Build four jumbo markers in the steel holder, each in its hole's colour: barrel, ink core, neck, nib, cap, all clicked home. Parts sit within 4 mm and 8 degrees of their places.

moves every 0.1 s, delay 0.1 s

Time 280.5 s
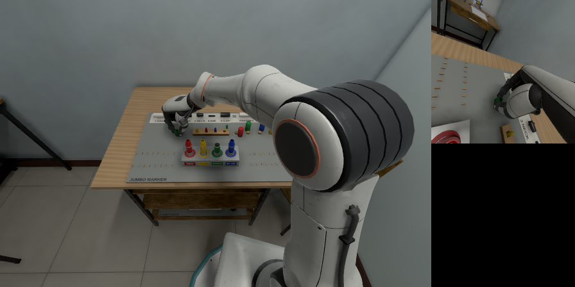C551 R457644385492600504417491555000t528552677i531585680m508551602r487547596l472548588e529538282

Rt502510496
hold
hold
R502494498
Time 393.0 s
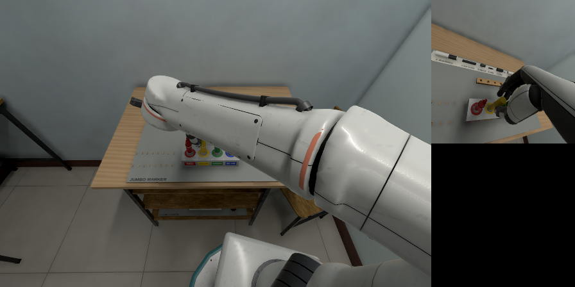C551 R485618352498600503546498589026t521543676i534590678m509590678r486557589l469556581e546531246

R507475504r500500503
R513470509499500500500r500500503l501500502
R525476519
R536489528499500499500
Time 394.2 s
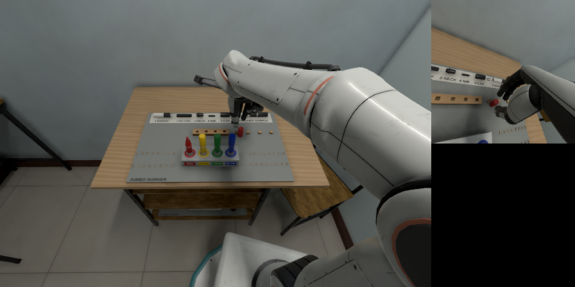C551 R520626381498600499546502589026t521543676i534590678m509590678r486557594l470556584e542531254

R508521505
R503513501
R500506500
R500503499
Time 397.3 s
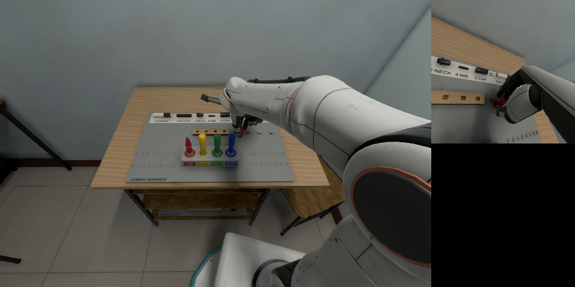C551 R523641384499600500546500589020t521545676i534586678m509587678r486557594l470556584e539532263

Rt500504500i500494499m500495500
Rt500499500i500495500m499500500
Rt500502499i499500500m500499499
Rt501508498i499499499m500497499r500500498l500500498
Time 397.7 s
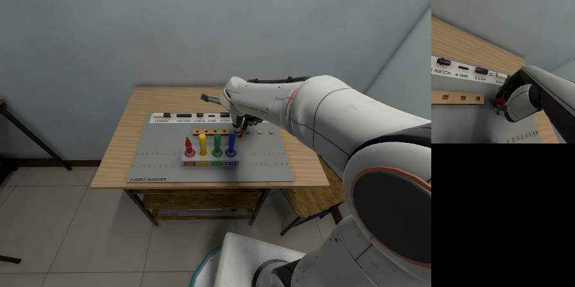C551 R523641384499600500546500589016t521546677i534581678m509585678r486557594l470556584e539532263

Rt501513496i499497498m500495498r500500496l501500496
Rt501509498i499497499m499496499r500500496
Ri499496499m499495498r500500496l501501496
Rr500500496l501501496
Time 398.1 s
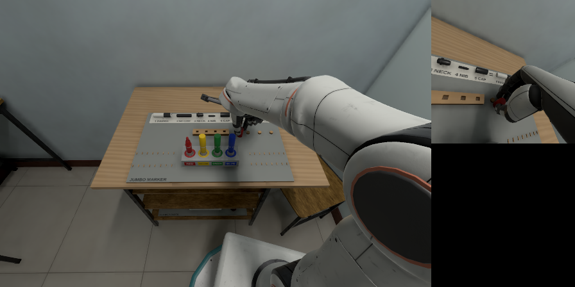C551 R523641384499600500546500589014t522549676i533582678m509585678r486557590l470556581e539532263

Rt500508498r500501496
Rr500501496l500501497
Rr500501496l500501497
R501498499t500509497i499496498r500501496l500501497
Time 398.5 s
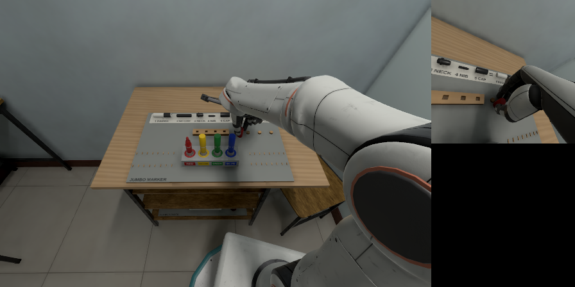C551 R523641384499600500546500589014t522548676i533582678m508584678r486558585l470557576e539532263

R501492499r499501496l500501497
R501485499m500495498r499501497
R499474498t500510498i500495499r499502498l500501498
R495466495
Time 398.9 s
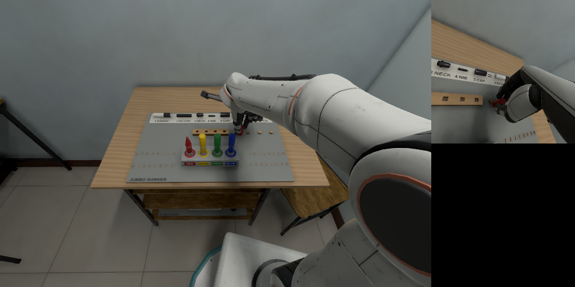C551 R523637384499600500546500589013t522548676i533582677m508584678r486559580l469559573e540532261

R486460490i499495499m500494498r500502499
R477459485t500511497
R469461480500499499500m500494497
R464465478
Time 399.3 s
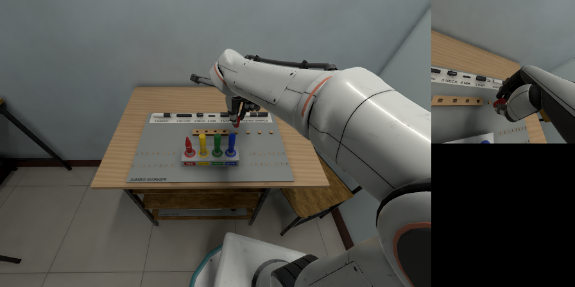C551 R515620379499600501546499589013t521549676i533581678m509584678r486561580l469559572e541531254

R462470477499499499500
R461473476499500499500
R459476474
R457479474
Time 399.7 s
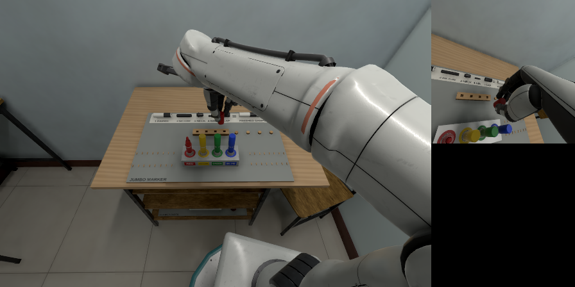C551 R498607369501600502546498589013t521549676i533581678m509584678r486561579l469559572e543531249

R457485474499499501500
R457490474499499502500
R463499477
R472507483499500502500
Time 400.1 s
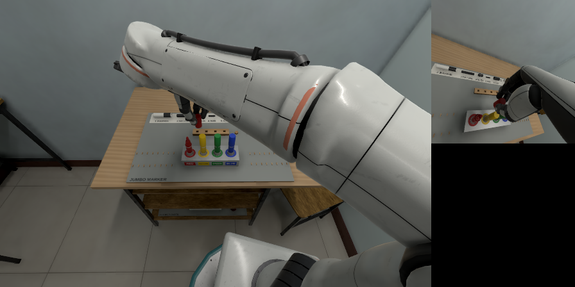C551 R480601357500600502545498589013t521549676i533581678m509584678r486561579l469559572e542531250

R485510491
R495508496
R499506499
R500503499499500501500
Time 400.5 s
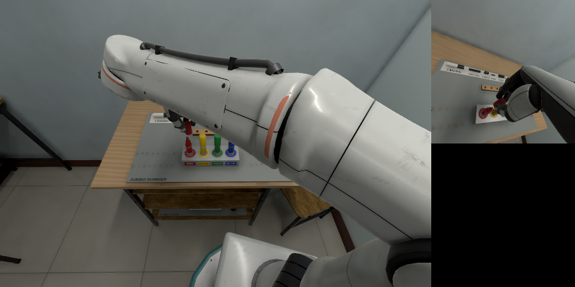C551 R474605354499600501546499589013t521549676i533581678m509584678r486561579l469559572e540531252

hold
hold
hold
R499502498t501519494i499492497m500490496r500500501l501500501
R498504497501500499500t502528489i498487495m499486493
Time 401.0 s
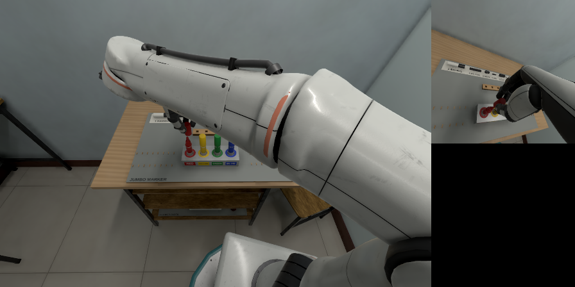C551 R473605354498600500546500589013t521549676i533581678m509584678r486561579l469559572e540531252

R497507496t502529489m499485493
R497510496i497487495m499484493r499501499
R499513497l500500499
R500514499
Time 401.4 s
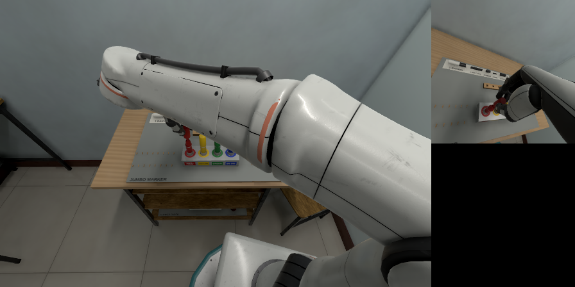C551 R472608352500600501546499589011t522551676i534580677m508584677r486561580l469559573e539531252

R501511500
R501507500500500500500
R501506499
R501508499
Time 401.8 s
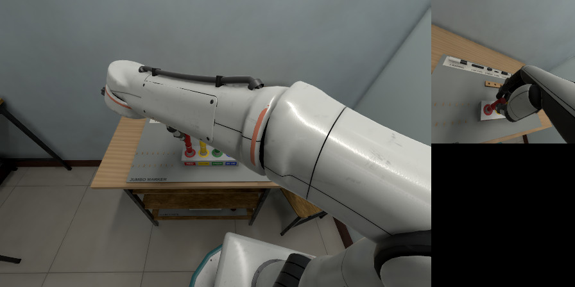C551 R472614352500600501546499589011t522550676i534580677m508584678r485561580l469559572e539531253

R501509499
R501509499
R501508499
R501508499
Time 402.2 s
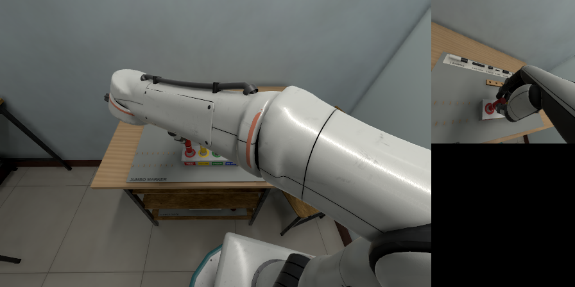C551 R472618352500600501546499589011t522550676i534580677m508584677r485561580l469559572e538531253

R500512498
R500514497
R501516497t503529489i497487495m500485494
R501510498
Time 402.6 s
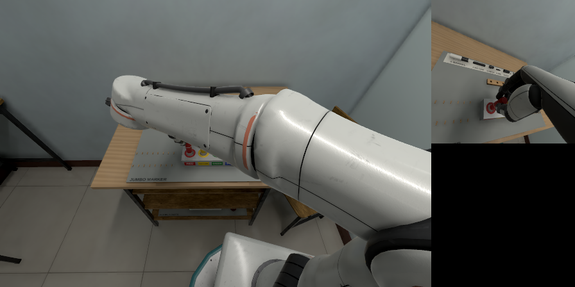C551 R474618352500600502547499588010t522551676i534579677m508585678r485561580l469559572e538529253

R501507498
R501504499
R501499499i497489496m499483492
R502495500
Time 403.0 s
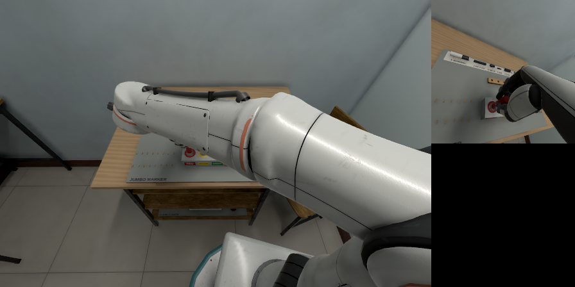C551 R471622352500600502546499589010t522551676i533579677m509585678r485561580l469559572e537531254

R502492500
R502491501
hold
hold
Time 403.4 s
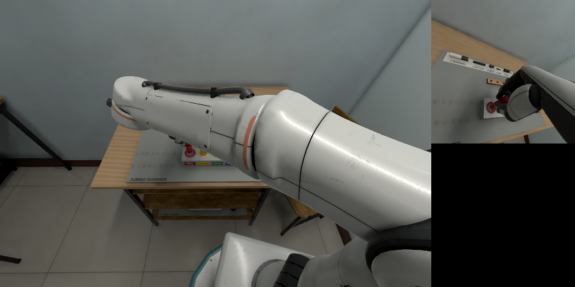C551 R472620352500600501546499589010t523551676i533579677m508585678r485561580l469559572e538531254

hold
Rt501528489
hold
R500504499
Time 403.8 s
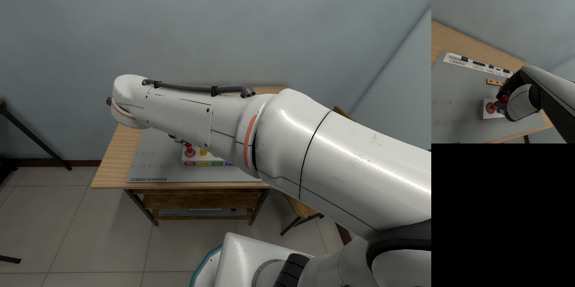C551 R472619352500600501546499589010t522551676i533579677m508585678r485561580l469559572e538531254

R500509498
R500510498
R500509498
R500510497
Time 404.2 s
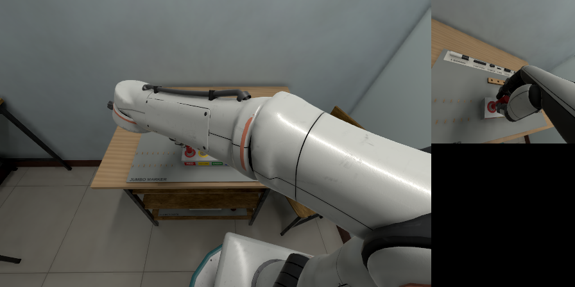C551 R471622352500600502546499589010t522551676i533579677m508585678r485561580l469559572e537531254

R501512497
Rt502528489i498488495m500485494
R502510498
R502505499
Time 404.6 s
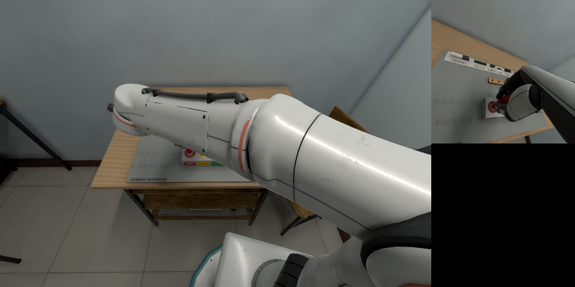C551 R474621352500600503547498588009t523551676i533579677m507585677r485561580l469559572e538529254

R502499500
R502495500
R502492500
R502493500500500500500
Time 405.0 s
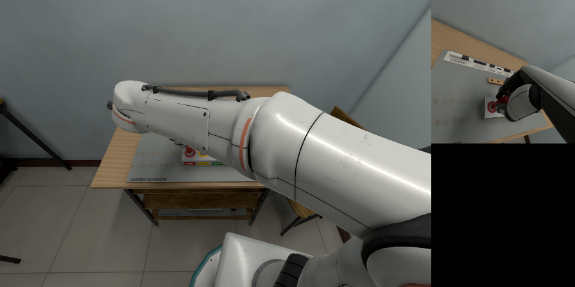C551 R471622352500600501546499589009t523551676i534579677m507585678r485561580l469559572e537531254

hold
R501499500
hold
Rm500483493
hold
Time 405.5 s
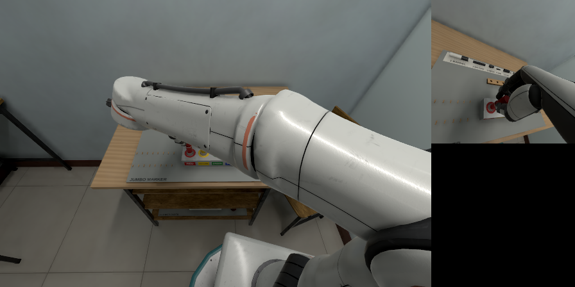C551 R472620352500600501546499589009t523551676i534579677m507585678r485561580l469559572e538531254

Rt501514496i498494498m500491497
R501499500500499500500t500501500i500500501m500500499
Rt500499500i500501500m500501500
Rt500499499i500501499m500502499
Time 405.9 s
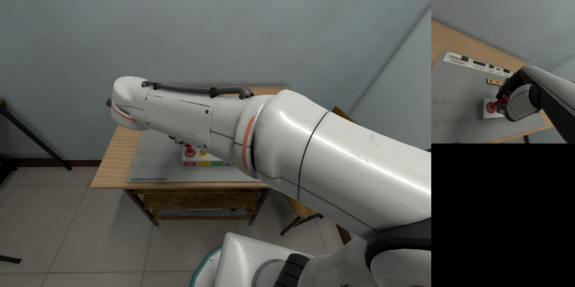C551 R472620352500600501545499589011t523550676i534580677m507585679r485561580l469559572e538531254

R501500499500501500500t500499499i500502499m500502499
Rt500498500i500503500m500502500
Rt500495501i500508501m501505500r500497504l501498504
R501499500t499495501i500508501r500498504
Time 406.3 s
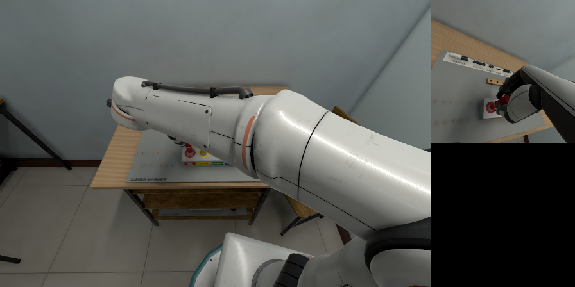C551 R472620352500600501546499589016t522548676i534582677m507588678r485561580l469559572e538531254

Rm501501500r500497509l501497508
Ri500502500r500500506l500499505
Rr500499504l501499504
R501495499r500500503l501500502
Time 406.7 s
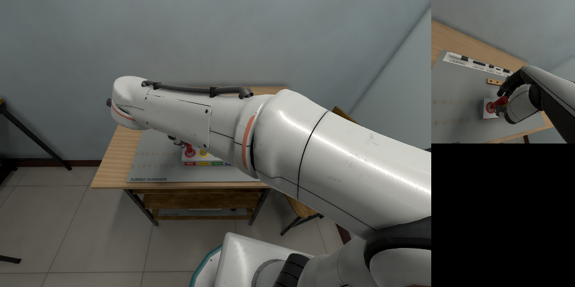C551 R472620352500600501546499589026t522543677i534590678m508591678r485558588l469556580e538531254

R501488499r500500503l501500502
R501479499r500500503l501500502
R501473500r500500503l501500503
R501476500r500499502
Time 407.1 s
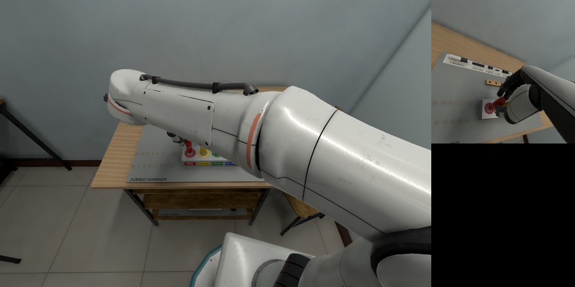C551 R472615352500600501546499589026t522543677i534590678m508591678r486558591l469556582e539531253

R501484500r500499502
R501491500
hold
hold
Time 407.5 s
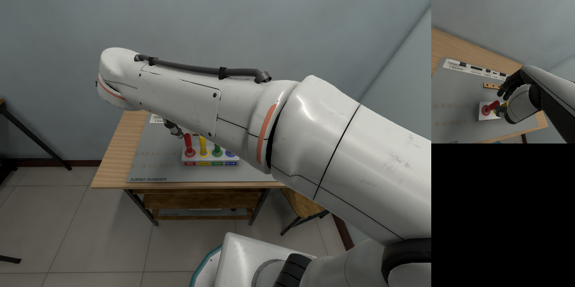C551 R472608352500600501546499589026t522543677i534590678m508591678r486557594l470556584e540531252

hold
hold
hold
R501500500
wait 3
Rt508503500i501509502m501502501
Rt542521494i503537502m501524506r500499511l500500502
Rt566547476i504579487m501570503r497517553l499502527
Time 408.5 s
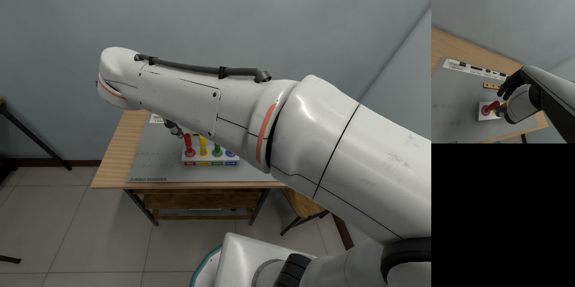C551 R472608352500600501546499589026t522543677i534590678m508591678r486557594l470556584e539531252

Rt562570453i503593466m498595487r490581575l487534559
Rt524578439i500568464m497595464r489642534l475595549
Rt487563450i499533475r493628491l471612508
Rt489530473i500512489m498516488r500557479l484575483
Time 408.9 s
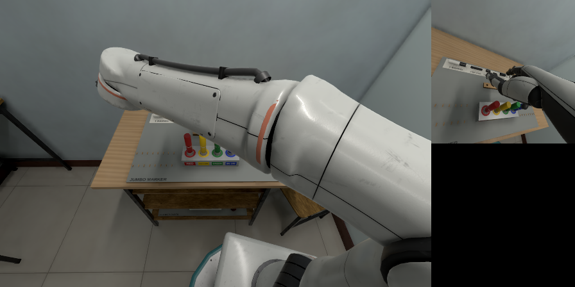C551 R472608352500600501546499589055t599613633i538689652m508690669r476634672l459591645e539531252

Rt495507493i498500501m499497502r501511491l497525485
Rt503486510i490466527m498466520r501487510l501504497
Rt491467520i486419541m499397516r503428522l504473516
Rt473450518i489386529m502364467r508372488l516413510
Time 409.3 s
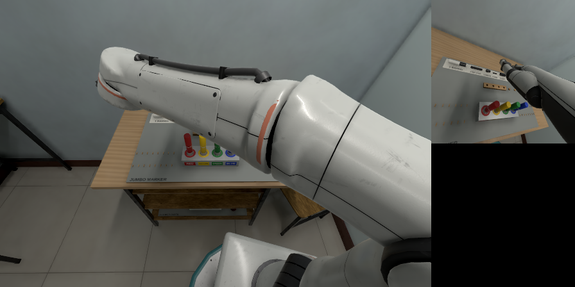C551 R472608352500600501546499589034t586641609i534692650m506700661r476694650l443667629e539531252

Rt455439501i496410510m504397436r509381444l524392470
Rt458453492i501452497m503457443r507438426l519422444
Rt472470489i501486497m501493478l512474452
Rt490488493m500499496l504498481
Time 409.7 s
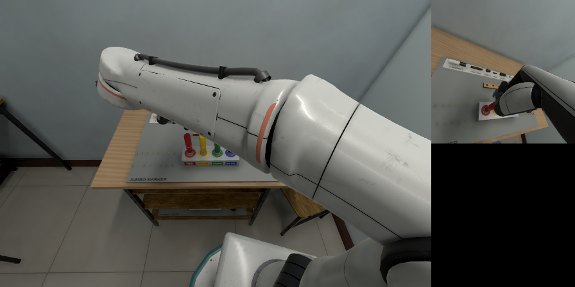C551 R472608352500600501546499589000t544577621i523579680m508564616r485557611l465556608e539531252

Rt497496495i500495499m500499497r500500495l501500493
R501498499501500500500t498498498i500495499m500500493l500501495
R501495499503500500500l500501496
R501493497506500500500t498499499
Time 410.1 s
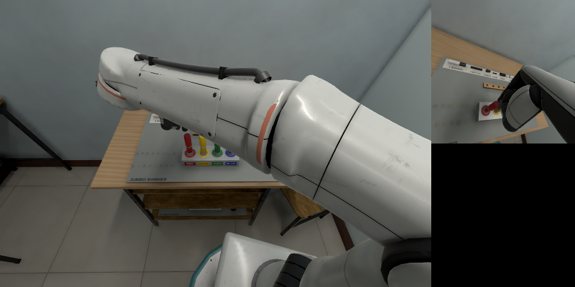C551 R472608352500600502546498589000t532564615i524572678m508562610r486557594l468554587e540531252

R501493494509500499500i500499500
R501498492511500499500
R500505492514500498500
R500508493514500498500
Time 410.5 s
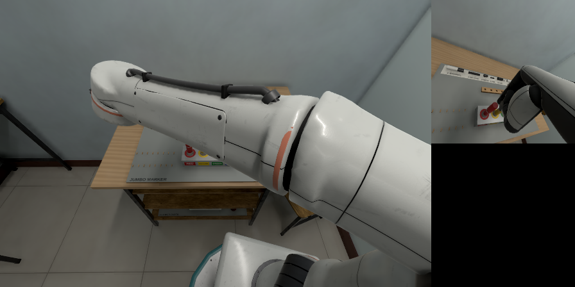C551 R472605350501599514546487588000t530563614i524568677m508562606r486557594l468555585e543531249

R500508495511500499500
R501506497508500500500
R501504498504500500500
R501502499502500499500
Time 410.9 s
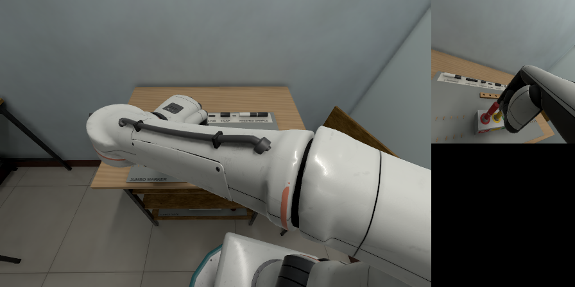C551 R472609349503595531546471584000t530563614i524568677m508562606r486557594l468555585e545531248

hold
hold
hold
hold
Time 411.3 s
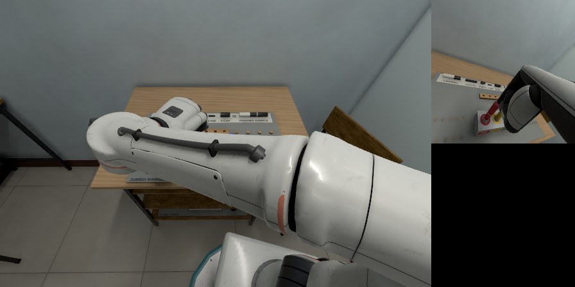C551 R472609349504594533545469583000t530563614i524568677m508562606r486557594l468555585e545531248

R504504504
R506508507
R505508506
R502505502
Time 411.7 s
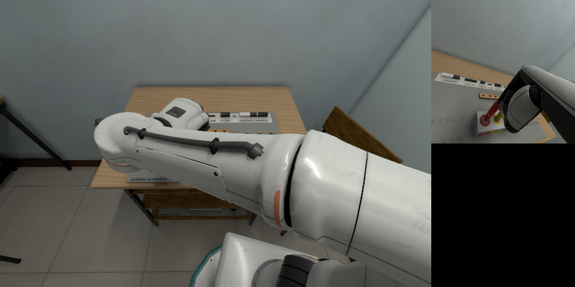C551 R473612351504594533545469584000t530563614i524568677m508562606r486557594l468555585e545531248

R501504499
R501505499
R501506500
R501508500i500499500
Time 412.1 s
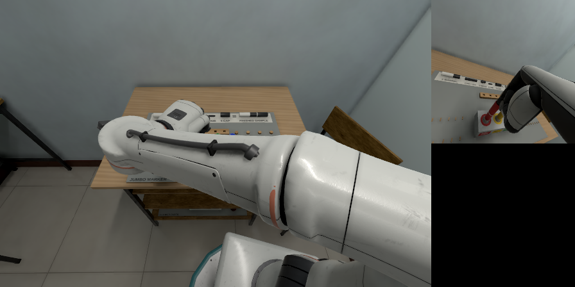C551 R474613352504594533545468583000t530563614i524569677m508562606r486557594l468555585e544531248

R501512499
R501515499
R502518499
R502520499i501496499
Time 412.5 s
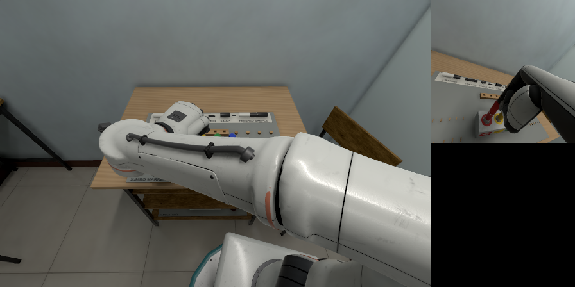C551 R476612352504594535547467582000t530563614i524571678m508562606r486557594l468555585e544528248

hold
hold
Ri501493498
Ri501492497
